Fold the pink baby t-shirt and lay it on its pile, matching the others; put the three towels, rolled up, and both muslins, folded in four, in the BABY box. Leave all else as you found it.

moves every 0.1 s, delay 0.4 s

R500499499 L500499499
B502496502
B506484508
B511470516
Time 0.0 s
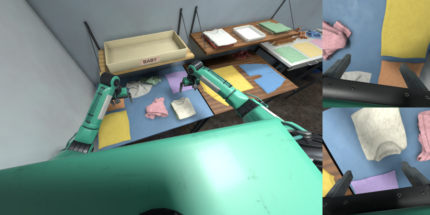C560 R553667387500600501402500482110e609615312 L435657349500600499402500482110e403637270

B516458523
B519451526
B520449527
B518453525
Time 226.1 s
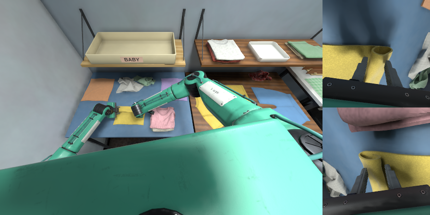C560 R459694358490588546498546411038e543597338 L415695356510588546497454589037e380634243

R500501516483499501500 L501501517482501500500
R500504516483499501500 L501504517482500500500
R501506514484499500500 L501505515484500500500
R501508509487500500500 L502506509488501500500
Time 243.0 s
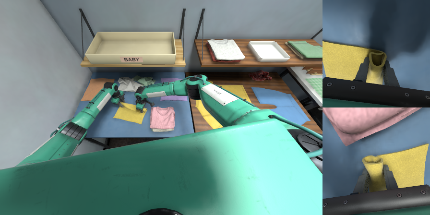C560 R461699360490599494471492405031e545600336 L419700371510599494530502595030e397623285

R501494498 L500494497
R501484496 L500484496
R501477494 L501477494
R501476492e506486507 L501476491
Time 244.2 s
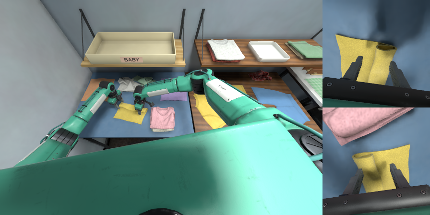C560 R460689353489599496472493404060e549595340 L418690364510599496528501596060e388624277

hold
R502500501 L502499500500500500500
Re498497501
hold
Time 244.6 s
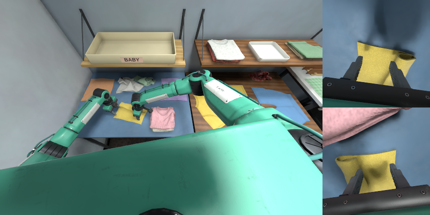C560 R458691343490599500477498403060e548596339 L412692352510599500523498597060e380626263

L501499499
hold
R504498509498501501493 L506498509498501500493
R507495525496502502500 L514496525494502501500
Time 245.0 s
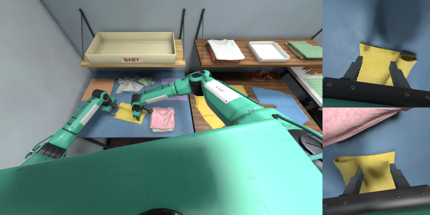C560 R458691343490599500478498403060e547596339 L411692351510599500523498597060e379626262

R510495534494502502493 L519495535491502502493
R510496534493501502500 L519495534490502503500
R508497529492501502493 L516496529490502503493
R506497524491501503500 L512497524491501503500
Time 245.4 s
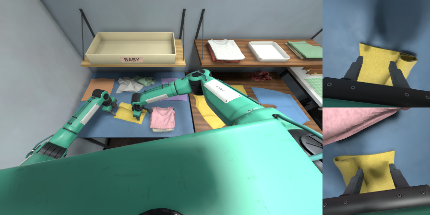C560 R458691345489599499477497403052e548595340 L412692353511599499523499597053e381626265

R505503519491500503496 L509502520491501503495
R505512516491499503500 L506511517490501503500
R504516511492499502500 L504515510492501503500
R502515504496500501500 L502514504
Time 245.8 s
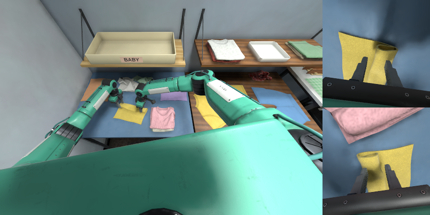C560 R462689358486598489475485404038e550596339 L419691367507598484526514595039e394621286

R500512499 L500512499500500501500
R500510498 L500509497
R500506499 L501506497
R501502499
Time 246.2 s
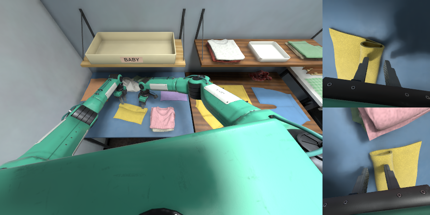C560 R464694366483595475477471407034e545601335 L422695375503595470527528592034e412612303

Re496498500
hold
hold
hold
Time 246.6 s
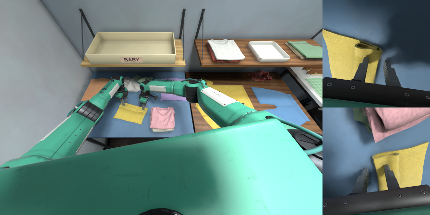C560 R464698367482595474477471407034e543604334 L422700375502595469527529592034e417611305

hold
hold
L500498497
R500498499
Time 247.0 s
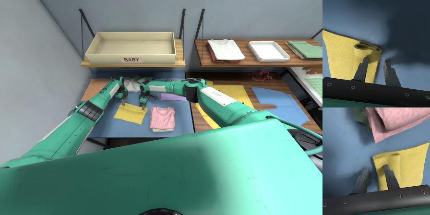C560 R464699366482595474477471407034e543603334 L422700375502595470527529592034e417611305

hold
L501498497
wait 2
R501499498500500500497 L500498498500500500497
R500499498500500500496 L500498497499500500500
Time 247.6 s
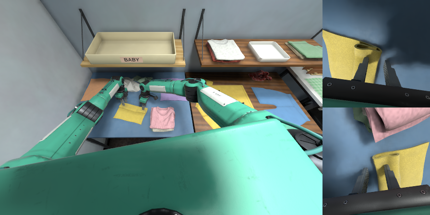C560 R464698366482595474477471407034e542603334 L422700375502595470527529592034e416611305

R500499497499500500497 L501498496499500500497
L501498496
R501499497500500501497 L500499496500500500497
R501499497 L500498496
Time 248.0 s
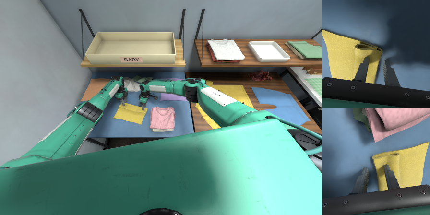C560 R464698366482595474477471407031e542603334 L422700375502595469527529592031e416612305

R501499497499500500497 L500498496499500501497
R500499497 L500498496
R500499497499500500497 L500498497499500500497
R500499497 L500499496
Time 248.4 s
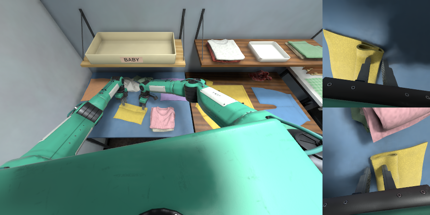C560 R463698365482595474477470408025e543604334 L422700374502595468527530592025e416612304

R500498497500500500497 L501498496500500500497
R500499497 L500499495
R500499497500500501497 L500498496499500500497
R500499497499500501500 L500498497
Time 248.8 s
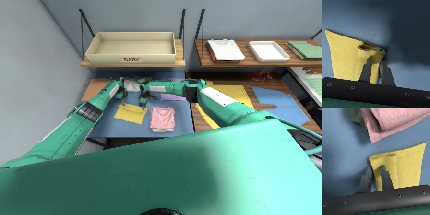C560 R463699365482594472477468408019e542604334 L422700373502594467527531591019e416612305

R501499498499500500497 L501498498500500500497
hold
R501499498500500500497 L500499497500500500497
hold
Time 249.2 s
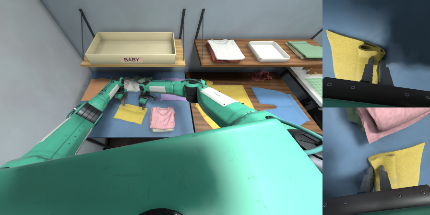C560 R463698364481594472477468408014e543604334 L422700372502594466527532591013e415612304

R501499499500500500497 L501498498500500500497
hold
hold
L501498498
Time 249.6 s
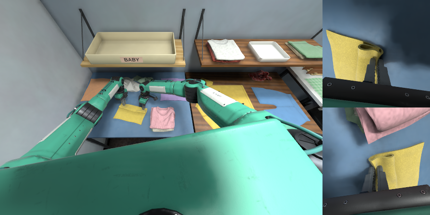C560 R463698364481594471477467408006e543604333 L421700372502594466527532591006e415612304

hold
R501499499500500500508 L501498498500500501508
hold
hold
L500499498501500500508
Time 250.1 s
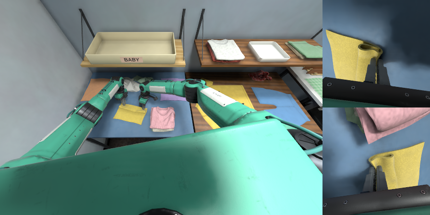C560 R463698364481594471477467408004e543604333 L422700372502594466527532591004e415612304

hold
hold
hold
hold
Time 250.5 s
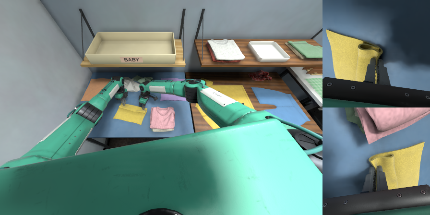C560 R463698364482594471477467408005e542604333 L422700372501594466526533591005e415612304

R501495497505500499506 L500494497504500498506
R500491494510501497500 L499490495509499497500
R500489492512501497500 L496490491512499497500
R500489491513500496500 L496490490514499496500
R500490490515501496500e502482510 L497490489515499496500
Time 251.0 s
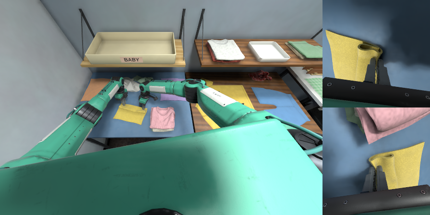C560 R463698364482594472477468408005e542604333 L422699372502594467527531591005e415613303

R499491488516501496500 L496490488516499496500
R499491486517501495500 L496492487517499495500
R498493485518501495500 L496494485518499495500
R499496486518501495500 L495496486519499495500
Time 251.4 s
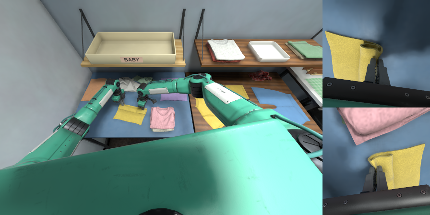C560 R462694361487599491475487404004e548599337 L420695369507599486526512596005e399621290

R499499488518501494500 L496499487519499495500
R499501489518501494500 L497501489518499495500
R499502490517501495500 L497502490517499496500
R500501494511500498500 L498501494511500498500
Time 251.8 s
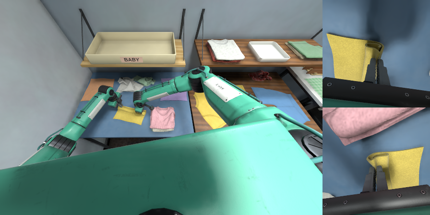C560 R461691355493598517473515405004e547592341 L419692364514598511525486596004e386627271

R501500497 L499500497504500499500
hold
L500500500
hold
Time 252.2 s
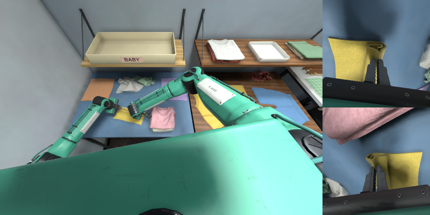C560 R460692351500591541474540412004e539592339 L418693359520591535522461589004e380630253

R501499497500501499500 L499499498501500500500
R500499492505501498500 L498499493506500499500
R498499487511501497500e480503493 L497499487511499498500
R496499484513500496500e476505490 L496499484513499497500
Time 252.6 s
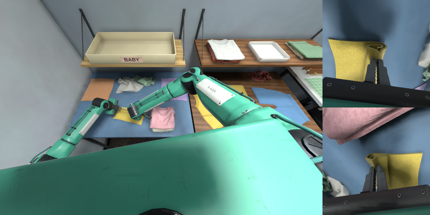C560 R460692351500591542474541412004e538592339 L418693359521591536522459589004e379630251

R496499486513500496500e482513487 L496499485513499497500
R498500488512501497500e490521486 L497500487512499497500
R499501489511501498500e494524485 L499501489512500497500
R499501490510501498500e495524484 L499502491511500498500
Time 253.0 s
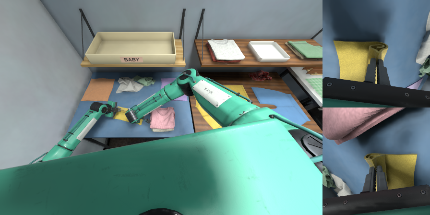C560 R459692347503586551475550417004e534593337 L417693356523586546520450584004e377631245

R498502491510500498500e495523483 L498502491510499498500
R499504492509500498500e495520485 L499503491508499497500
R499503493508500498500e493517486 L499503493507500498500
R500502495505500498500 L499502496505500499500
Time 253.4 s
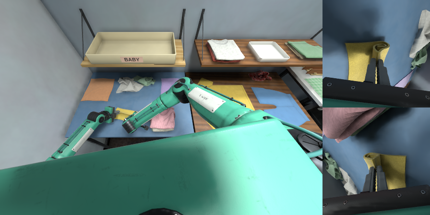C560 R458692343507576565477565427004e529601332 L416694351527575560517435574004e375631232

R501500498
hold
hold
hold
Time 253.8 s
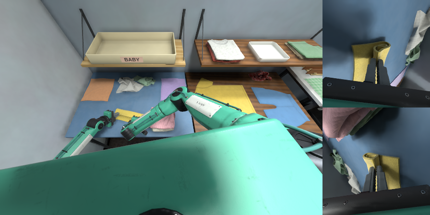C560 R457694340510567574479574436004e527609326 L415695348529567569514426566004e374631226

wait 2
L501500500
hold
L500499500
hold
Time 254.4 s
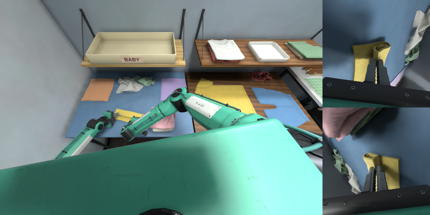C560 R457694340510567574479574436004e526610325 L415695348529566569514426566004e374631225

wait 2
L503495501497500501530
L504492503493500502500
L503491503490500503500
L503491502489500504500
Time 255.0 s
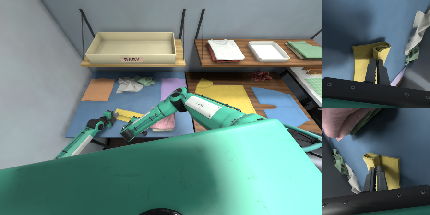C560 R457694340510567574479574436004e526610325 L415696348529566569514426566004e374630225

L502492502488501504500
L502493502487501503500
L502494502486501503500e502499524
L502495502486501504500
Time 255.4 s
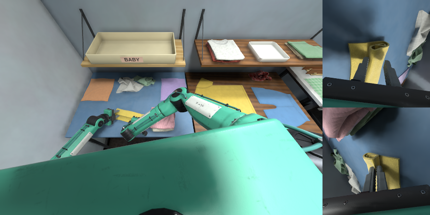C560 R457694340510567574479574436004e526610325 L415693349527573563515433572034e374630229

L502495502486501504500
L501497502486500504500
L502498502486500504500
L503499502485501504500
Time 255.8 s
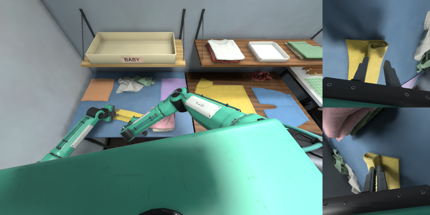C560 R457694339510567574479574436004e526610325 L416691350524585547520449584034e374629237

L502499503485501505500
L502500504485501505500
L502500504485501504500
L503500504485501504500
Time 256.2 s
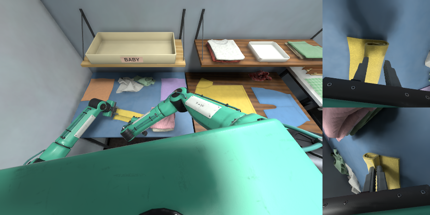C560 R457694339510567574479574436004e526610325 L416690351519594527523469592034e376629249

L503501505484501504500
L503502505484501505500
L503503505484501505500
L502504505485500504500
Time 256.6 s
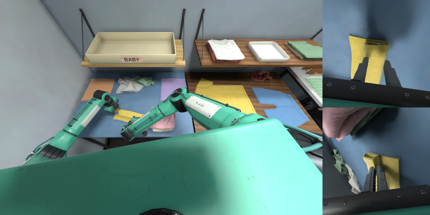C560 R457694339510567574479574436004e526610325 L416690353512599505526492596034e380627263

L502501503491500503500
L501499500
hold
hold
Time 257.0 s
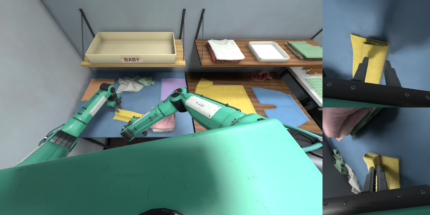C560 R457694339510567574479574436004e526610325 L417692355506598480527517595034e389624278

hold
R501496502496500501530 L502499501499500500500
R501493504493500502500 L502499501498500500500
R501491505491500503500 L502499501498500501500
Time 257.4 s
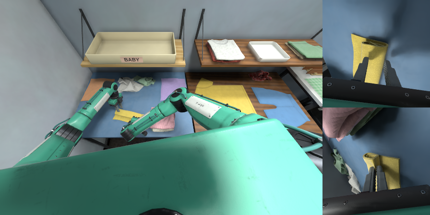C560 R457694339510567574479574436004e526610324 L417693356503596472527526593034e392623283

R501492504489500503500 L502499501
R501493503488500503500 L502499501499500500500
R502493502487499504500 L501499501499500500500
R502494502486499504500 L501499501
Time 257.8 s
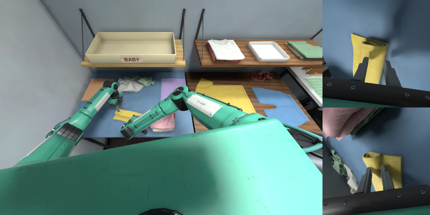C560 R457693340509571570478570432032e528608327 L418693357503596471527527592034e393622284

R503495502486499504500 L501499501499500501500
R503496503486499504500e516494508
R502497504486499504500e514494507 L501499500499500500500
R501498504486500504500e514496505 L501499500499500500500
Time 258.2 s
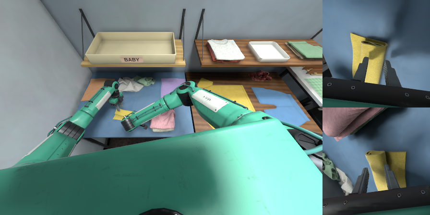C560 R457690342505582556476556421034e536605331 L418693358503595469527529592034e395622286

R502499504486500504500e514498504 L502499501
R502500504486499504500 L502499501499500501500
R503500505486499504500
R503500505486499504500 L501500500499500500500
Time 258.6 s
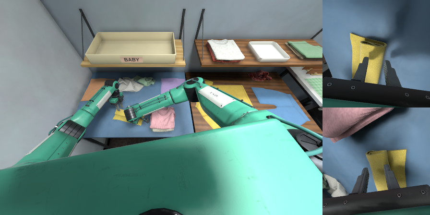C560 R457688343499593538474536410034e543602335 L418693358502595468526531592034e396621287

R503501506486499504500 L501500500499500500500
R502502506486499504500 L501499500499501501500
R503502507486500504500 L501500500499500501500
R503502507486500504500 L501500500499500500500
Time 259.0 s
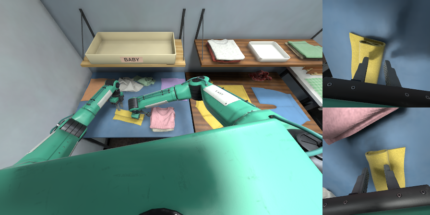C560 R458688345494598517474515405034e548602336 L418693359502594466526532591034e397621288

R503503507486499504500 L502499501499500500500
R503504507486499504500
R503504507487499503500 L501499500499500501500
R502502505492500502500
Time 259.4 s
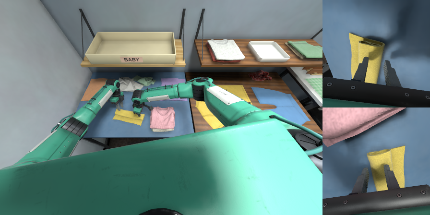C560 R459690349488599496474493404034e552603335 L418694359501594465526534590034e398620290

hold
hold
hold
R499503497498498501500 L498501498500498500500
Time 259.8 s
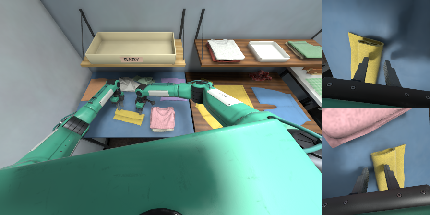C560 R460691352483595475477471407034e551607333 L418694360501593463526535590034e399620291

R497506495495496502500 L496504498500497500500
R497507495496497501500 L496505498
R500507498 L499506499500499500500
R501508499 L501508499
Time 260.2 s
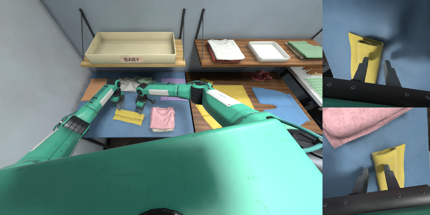C560 R460692353482594473477469408034e550607333 L418694360500593463526536590034e400620291

R501508499 L502508499
R501505499 L502504499
hold
hold
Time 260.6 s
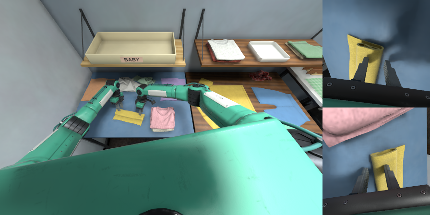C560 R459695351482593467480464409034e547609331 L417697359502593463523536590034e400620291

R501499499500500500497 L500499498500500500497
R501499498500500500496 L500499498500500500496
R501499498501500500508e497497502 L501499498501500500497
R501499498501500500497 L501499498
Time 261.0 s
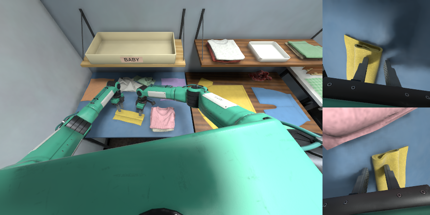C560 R459698351482593467481464409034e546611330 L417699359502593463523536590034e401620292

R500499498 L500499497500500500497
R500500496500500500497 L500499497
L500499497500500500497
R501499497500500500497 L500499497
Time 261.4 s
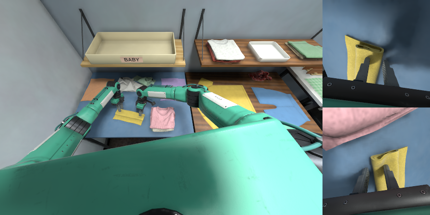C560 R459698351482593468480465409031e546610330 L417699359502593463523535591028e401620291

L500499497500500500497
R500499497500500500497
L500500497500500500497
R500499497500500500497
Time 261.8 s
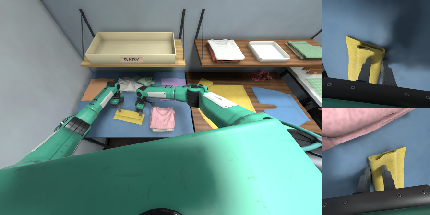C560 R459698350482593468480465409022e546610330 L416699358502593463523536591023e400621290

L500499497500500500497
R501500498500500500497 L501499497
R501500498 L501499497500500500497
R501499498500500501497
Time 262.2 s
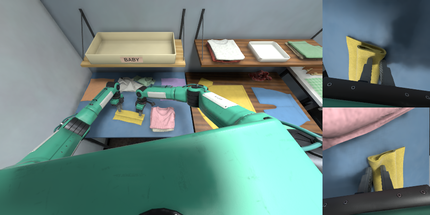C560 R458698350482593468480464409016e546610330 L416699357502593463523536590017e400621290

L500499499500500500497
R501499499500500500497
L501499499500500500497
R500499499500500500497 L501499499
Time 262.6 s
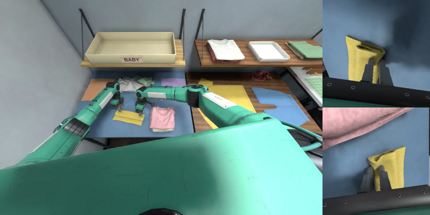C560 R458698349482593468480464409011e546610330 L416699357502593463523536590012e399621289

hold
hold
R501499499501500500500 L501498499501500500497
R501495496505500499500 L500495497505500499500
